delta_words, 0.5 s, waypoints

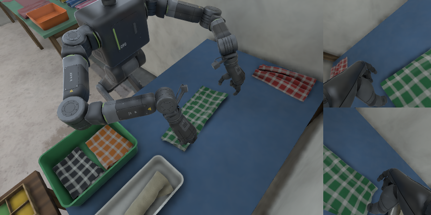R 11 665 361, -20 97 15, 78 25 -57, 47, tips 15 4 125, 15 90 126, 6 44 74, -10 40 66, -21 39 60. L 248 669 610, -19 97 17, -72 -26 64, 47, tips 15 -4 124, 15 -89 126, 6 -44 74, -10 -40 66, -21 -39 60. Base. Camera 740, -9 79 61, 99 12 0

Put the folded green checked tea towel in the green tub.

R right 25 up 14 away 60 tipnear 3 ccw 34 tipright 8 open 1t500500500i500500500m500500500r500500500l500500499 L right 44 up 24 away 45 tipnear 5 ccw 3 tipright 6 open 1t500500500i500500500m500500500r500500499l500500500 B500500500
